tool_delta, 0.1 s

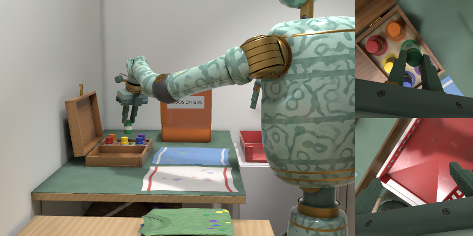R 339 244 1929, -18 97 18, 70 0 71, 110. L -183 285 1790, -21 95 25, 80 1 60, 23. Base. Camera 399, 0 15 99, 100 0 0

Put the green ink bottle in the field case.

R500500500 L498497522500501500477 B500500500
